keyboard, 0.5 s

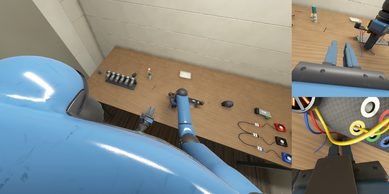R 247 816 358, 0 100 0, 97 0 25, 13. L 48 739 302, 43 18 89, 90 0 -44, 20. Base. Camera 1654, 0 87 49, 100 0 0

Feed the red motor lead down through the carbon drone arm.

R> f6 x13
